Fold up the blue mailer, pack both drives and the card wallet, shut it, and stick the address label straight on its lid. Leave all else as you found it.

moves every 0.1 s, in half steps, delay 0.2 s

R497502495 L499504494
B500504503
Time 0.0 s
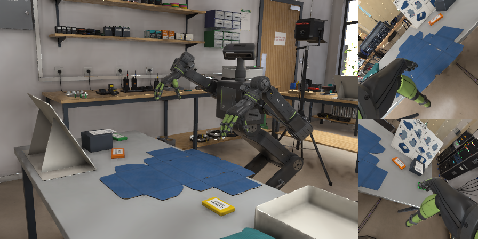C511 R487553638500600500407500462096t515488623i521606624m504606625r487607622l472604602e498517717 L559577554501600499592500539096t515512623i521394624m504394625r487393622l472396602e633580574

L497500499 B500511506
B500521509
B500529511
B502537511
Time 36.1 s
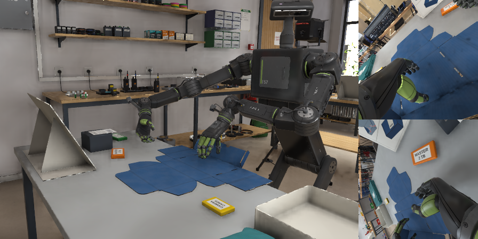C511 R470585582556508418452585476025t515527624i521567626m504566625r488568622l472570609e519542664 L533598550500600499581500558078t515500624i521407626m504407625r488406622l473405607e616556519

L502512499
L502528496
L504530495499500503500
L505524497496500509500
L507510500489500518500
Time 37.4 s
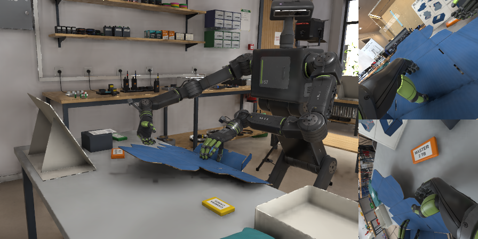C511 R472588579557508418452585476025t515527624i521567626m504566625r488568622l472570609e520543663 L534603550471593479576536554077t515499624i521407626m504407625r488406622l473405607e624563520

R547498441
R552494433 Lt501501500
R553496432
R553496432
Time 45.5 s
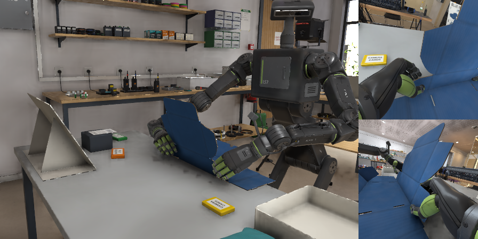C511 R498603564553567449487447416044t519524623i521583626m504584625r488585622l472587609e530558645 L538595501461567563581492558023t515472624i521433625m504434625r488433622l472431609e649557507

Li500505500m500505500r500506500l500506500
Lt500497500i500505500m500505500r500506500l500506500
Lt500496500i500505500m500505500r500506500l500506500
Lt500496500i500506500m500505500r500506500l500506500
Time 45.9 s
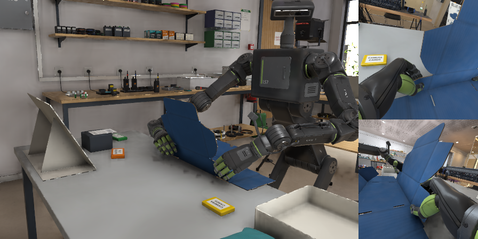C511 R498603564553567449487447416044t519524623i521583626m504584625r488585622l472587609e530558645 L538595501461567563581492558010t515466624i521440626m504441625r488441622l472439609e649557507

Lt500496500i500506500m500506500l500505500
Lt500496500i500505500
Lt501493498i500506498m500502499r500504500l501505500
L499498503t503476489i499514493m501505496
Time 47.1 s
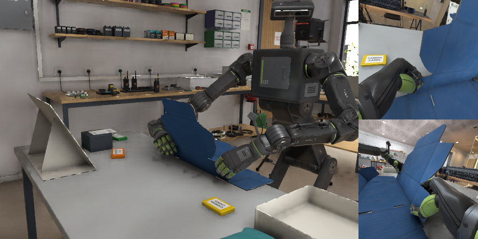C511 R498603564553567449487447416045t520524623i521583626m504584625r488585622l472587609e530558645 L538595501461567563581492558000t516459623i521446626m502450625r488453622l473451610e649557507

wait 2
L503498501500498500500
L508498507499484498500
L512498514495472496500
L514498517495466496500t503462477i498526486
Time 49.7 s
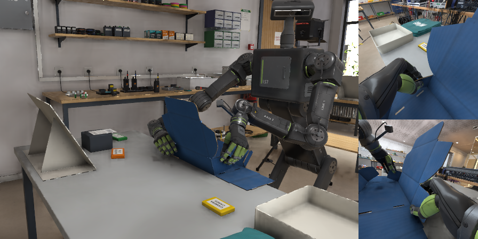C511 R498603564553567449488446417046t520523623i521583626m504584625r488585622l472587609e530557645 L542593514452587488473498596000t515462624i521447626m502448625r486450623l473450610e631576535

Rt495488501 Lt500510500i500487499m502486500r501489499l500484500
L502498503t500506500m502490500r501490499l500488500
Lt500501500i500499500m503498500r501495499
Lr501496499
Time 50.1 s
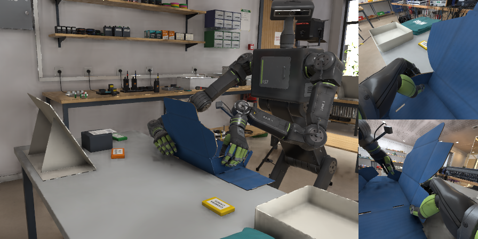C511 R498603564553567449488446416046t520522623i521584626m504584625r488585622l472587609e530557645 L542594515453587489473498596023t515472624i521433625m502434625r487436622l473435610e631576536

Li500503500
Li500502500m500501500r501500500
L501498502m500502500r500502501
L502498508
L504496511
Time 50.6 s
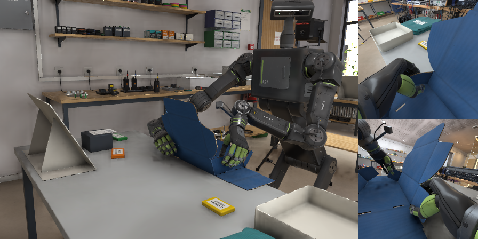C511 R498603564553568449488447416046t520522623i521584626m504584625r488585622l472587609e530557645 L542594515453587489473498596023t515472624i521434625m504433625r488432621l473433610e631576536

L504496511
L502496515500504500500t500509500i500491500m500491500r500491500l500490500
L501496525502516499500i500490500m500489500
L498498533502528499500i500491500m501490500e518500487
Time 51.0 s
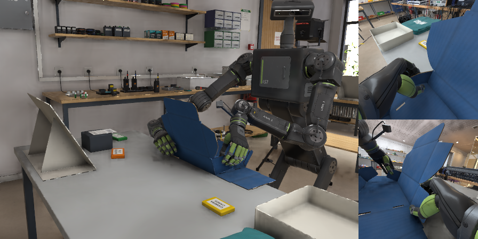C511 R498603564553568449488447416046t520522623i521584626m504584625r488585622l472587609e530557645 L543593517453587489474498596023t515472624i521434625m504434625r488434622l473432610e631577537

L497498534502536499500t500510500i500488499m500490500r500490500l500491499e523498480
L495496531503538501500i500490499m500493500
L493498527503538501500m500496500
L491498521503536501500t500506500i501495499m500496500r500495500l500497500
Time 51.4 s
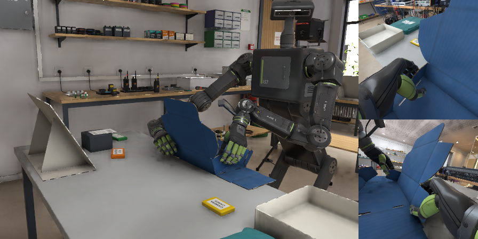C511 R498603564553568449488447416046t520522623i521584626m504584625r488585622l472587609e530557645 L542593524452588501495496600051t515484624i521416625m504420625r488421622l473419609e634577535

L490498519499536503500
L491500517497536506500i501500500
L490504510489534509500i501503501l500499500
L490506503484530512500i500504501
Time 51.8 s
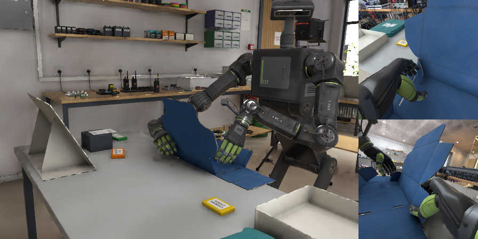C511 R498603564553568449488447416047t521522623i521583626m504584625r488585622l472587609e530557645 L540593529453587514523496597064t515491624i521408624m504415625r488415622l472415609e639576531

L491508501483528514500i500504501l500499500e532488475
L491508501483530514500i500503501l500499500
L490506499480530514500i500503501l500499500
L493506500484526512500l500499500
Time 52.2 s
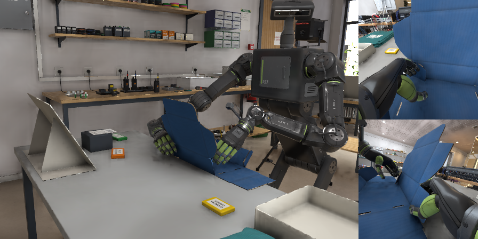C511 R498603564553568449488447416047t521522623i521584626m504584625r488585622l472587609e530557645 L537595530449585516544510589063t515492624i521413625m504415625r488414622l472413609e645574526

L498504501492514507500
L504488500
L515454503
L530428496i501499500
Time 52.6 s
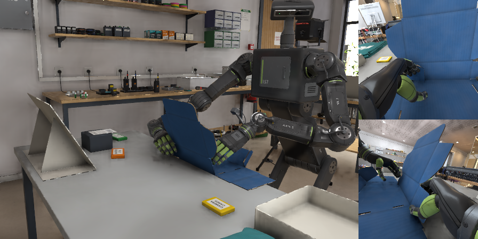C511 R498603564553568449488447416047t521522623i521583626m504584625r488585622l472587609e530557645 L536596530446583516556521580061t515492624i521416626m504415625r488414622l472412609e650572522

L548424484e528470461
L558430473498502501500t500508500i500491499m500492500r500492500l500493498e545460454
L562444467497506499500t500509500i499490499m500491500r500491500l500492498
L557460467496514498500
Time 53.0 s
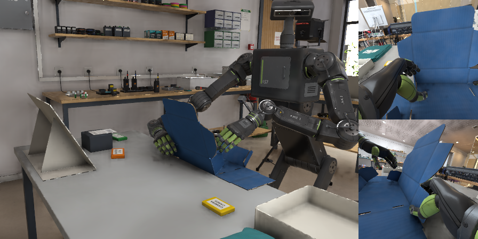C511 R498603564553567449488447416047t521522623i521584626m504584625r488585622l472587609e530557645 L544582527446582515556522580062t515492624i522415626m504415625r488414622l472412609e653568517

L543478475494524497500i500497500
L531492482488532495500
L526496485488536495500
L525498488488536495500
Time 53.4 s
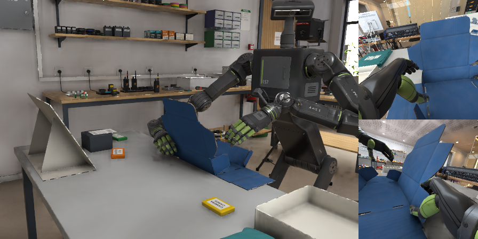C511 R498603564553568449488447416047t521522623i521583626m504584625r488585622l472587609e530557645 L554575521449584519567524570080t515501624i521405625m504406625r488406622l472404607e666557508

L525496488488536495500
L524496486488536495500
L524496486488534495500
L525496488488534495500
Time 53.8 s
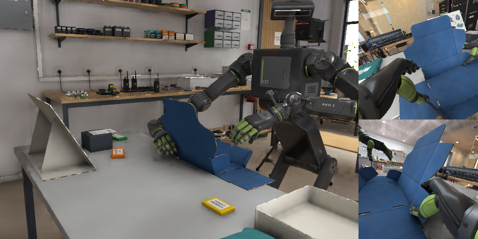C511 R498603564553568449488447416047t521522623i521583626m504584625r488585622l472587609e530557645 L560574518459588523584527547080t515501624i521405625m504406625r488406622l472404607e675544501

L525496488489536497500
L526496485489536497500
L524496486488534495500
L524498489488534495500
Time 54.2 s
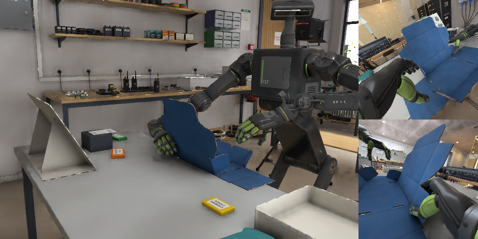C511 R498603564553568449488447416047t521522623i521583626m504584625r488585622l472587609e530557645 L566574515468591525594527520080t515501624i521405625m504406625r488406622l472404607e679532497

L527498491488532495500
L530500492487520498500
L538506494490494503500
L544512500494474506500
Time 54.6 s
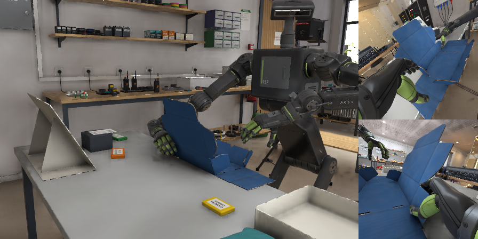C511 R498603564553568449488447416047t521522623i521583626m504584625r488585622l472587609e530557645 L572574511477595523597525495080t515501624i521405625m504406625r488406622l472404607e681527496

L541510504495470507500
L535508505497474506500
L533510504497476506500
L532510503497476506500
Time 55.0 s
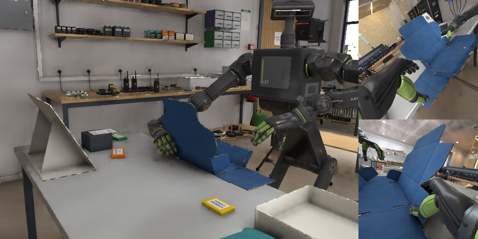C511 R498603564553568449488447416047t520522623i521583626m504584625r488585622l472587609e530557645 L580577510470594514595529510080t515501624i521405625m504406625r488405622l472404607e690521499

L533508504497476506500
L532510503496474505500
L533510502496472505500
L535512501495472507500
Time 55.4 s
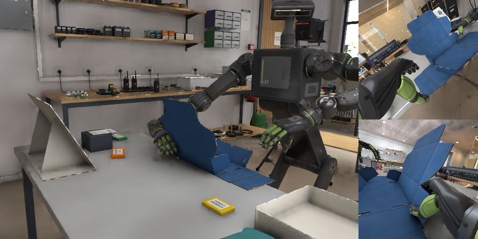C511 R498603564553568449488447416047t520522623i521583626m504584625r488585622l472587609e530557645 L587579510463593505590534526080t515501624i521405625m504406625r488405622l472404607e696516502

L532526503494472513500
L525544504490474519500e505546509
L516568507487482526500e511594524
L509594508481486532500e519632545
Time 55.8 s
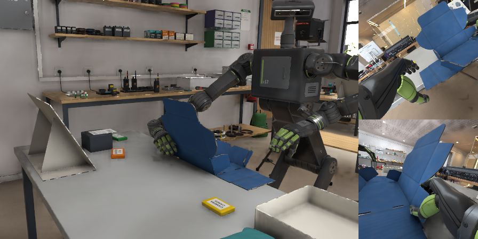C511 R498603564553568449488447416047t520522623i521583626m504584625r488585622l472587609e530557645 L594584510456590493580542542080t515501624i521405625m504406625r488405622l472404607e698513503

L504602511482490533500e514642564
L500596512483492531500e502628568
L502562511489494520500e496578546
L501520509
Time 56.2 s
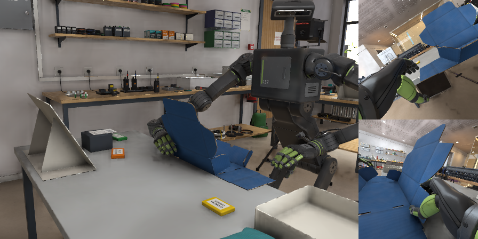C511 R498603564553568449488447416047t520522623i521583626m504584625r488585622l472587609e530557645 L595603511438576478563564543080t515501624i521405625m504406625r488405622l472404607e701538511

L499500503
hold
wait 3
L499496503
hold
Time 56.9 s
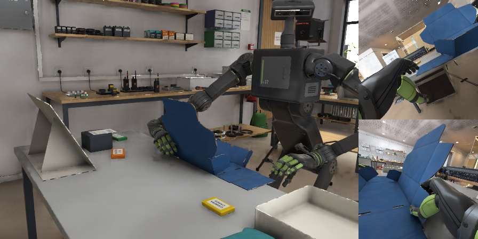C511 R498603564553568449488447416047t520522623i521583626m504584625r488585622l472587609e530557645 L595608511434571475559569542080t515501624i521405625m504406625r488405622l472404607e701548517

hold
hold
L486456499505508488500t500499500i500501500m500501500r500501500l500501500
L471416498511514475500
L469404502514516471500
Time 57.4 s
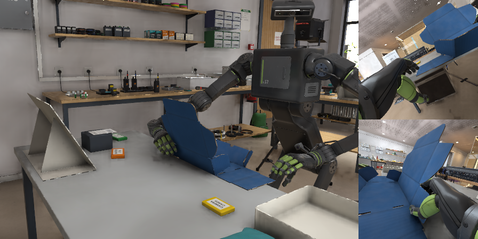C511 R498603564553568449488447416047t520522623i521583626m504584625r488585622l472587609e530557645 L595608512434571475559569542080t515501624i521405625m504406625r488405622l472404607e701548517

L472408504512516472500
L472420504511514475500
L472434507510512478500
L472442507509510479500
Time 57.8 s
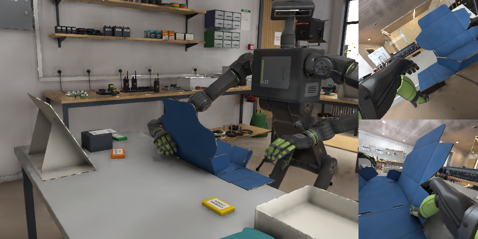C511 R498603564553568449488447416047t520522623i521583626m504584625r488585622l472587609e530557645 L589590511448584488575553540078t515500624i521406625m504407625r488406622l472405607e698530506

L461452513508508477500
L448468525508508474500
L437476534508508470500e407562475
L427476537507508468500
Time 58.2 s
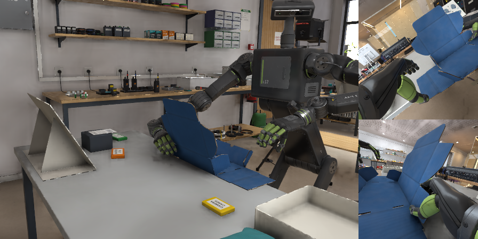C511 R498603564553568449488447416047t520522623i521583626m504584625r488585622l472587609e530557645 L582578513462592497585536537078t515500624i521406625m504407625r488406622l472405607e693526502

L422480545505506469500
L423496558503496473500
L423508567501484478500
L422516570501478481500e346542533
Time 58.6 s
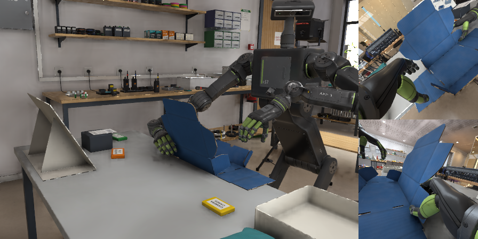C511 R498603564553568449488447416047t521522623i521583626m504584625r488585622l472587609e530557645 L567574521484599504593513534078t515500624i521406625m504407625r488406622l472405607e668540497

L422518570499476482500e351528546
L422518570497476483500e359520560
L430528568498480485500e385516564
L451550551501488490500
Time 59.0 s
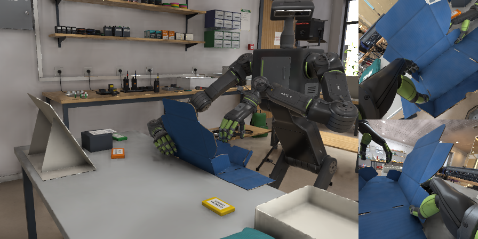C511 R498603564553568449487447416047t521522623i521583626m504584625r488585622l472587609e530557645 L551577536500600504588498548078t515500624i521406625m504407625r488406622l472405607e634549505

L470566536503496494500
L480576530506500494500
L484572525504500495500
L490560515503500498500
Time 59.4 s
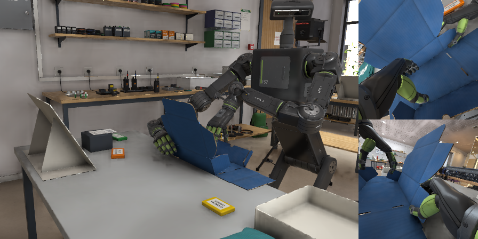C511 R498603564553567449488447416047t521522623i521583626m504584625r488585622l472587609e530557645 L539588548509599505582490556078t515500624i521406625m504407625r488406622l472405607e617554516

L497548506
L501544502
R506504506 L503534501e504506502
R508494507501502502500 L505526501m500497501
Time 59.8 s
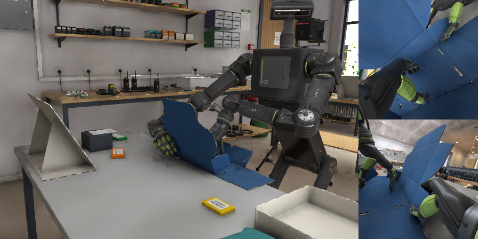C511 R498603564553567449488447416047t521522623i521583626m504584625r488585622l472587609e530557645 L537602552512599508582486556078t515500624i521406625m504407625r488406622l472405607e617559522

R509486508501504502500 Lm501496501
R509480508500504500500
R512480509 Lm501494501
R516486512t499497500i500501500m500501500 Li501497500
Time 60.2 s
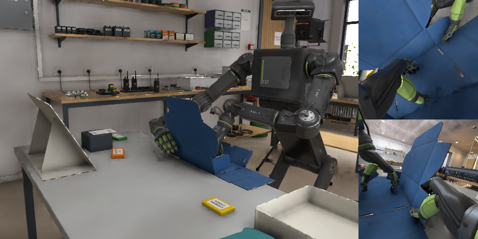C511 R499601565552568449487447416053t517515624i521583626m504584625r488585622l472587609e531560650 L536603552508599506582490556076t515500624i521408625m503410624r488406622l472405607e617559521

R518498511 Lm502492501
R511510507 Li501496500
R506518503500500500500 Lm502491501
R504524500e501500495 Lm502491501
